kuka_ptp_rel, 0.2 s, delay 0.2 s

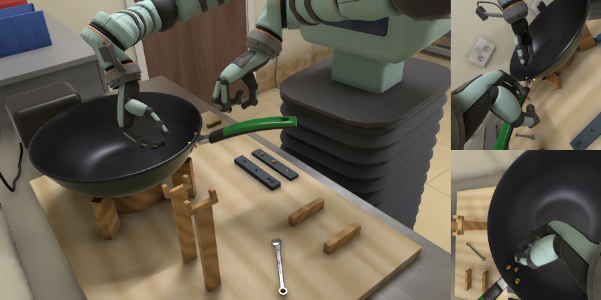R joints 65 43 -49 81 118 -88 120, 535 -68 1026, -34 82 -45, 54 -23 -81, 10, tips 12 29 105, 18 51 105, 4 51 105. L joints 101 35 -89 124 85 -105 136, 402 -8 1043, 11 10 -99, -98 20 -9, 11, tips 14 -22 90, 15 -55 91, 5 -36 62. Torso joints 302. Base. Camera 831 484 1397, -52 -65 -56, -75 66 -7

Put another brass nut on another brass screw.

R: PTP_REL {A1 -0.66, A2 -0.41, A3 0.39, A4 0.34, A5 1.40, A6 -1.70, A7 -5.08}
R: GRIP(10.3)
L: PTP_REL {A1 -6.25, A2 -1.15, A3 -3.18, A4 1.49, A5 -9.70, A6 3.28, A7 -3.05}
L: GRIP(8.2)
L: SET_thumb({thumb_x 0.4, thumb_y -1.2, thumb_z -0.9})
L: SET_index({index_x 0.5, index_y 2.9, index_z -1.0})
